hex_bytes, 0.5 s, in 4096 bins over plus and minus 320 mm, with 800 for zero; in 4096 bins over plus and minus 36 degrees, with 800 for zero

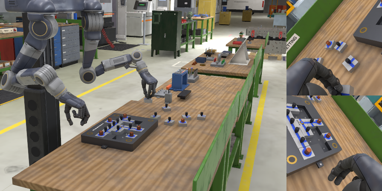R -271 506 1363, 0 100 0, 99 0 15, 29, tips 15 25 124, 24 69 126, 6 69 125, -10 40 66, -21 39 59. L 37 536 1895, 0 100 -1, -70 1 72, 5, tips 16 -37 124, 24 -55 125, 6 -58 126, -10 -42 57, -22 -41 51. Base. Camera 640, 1 27 96, 100 -2 0

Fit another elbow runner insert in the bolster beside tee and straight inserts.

7FD801801800800800B11800800800800800800800800800800800800800800800A456FB7EF84B83E94EFFF7FB7FA7FB8008008008008008007FA7F97FA800800800800800800
